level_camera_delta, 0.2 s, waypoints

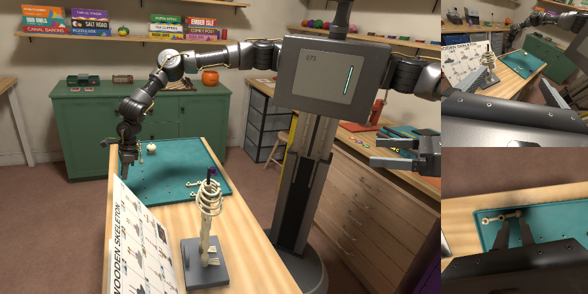R -353 634 932, -16 98 -7, -42 0 91, 22. L 384 259 539, -80 28 53, 56 0 83, 110. Base. Camera 726, 3 45 89, 100 -8 0

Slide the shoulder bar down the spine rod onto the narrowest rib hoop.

R491521508500500500500 L500500500 B500500500
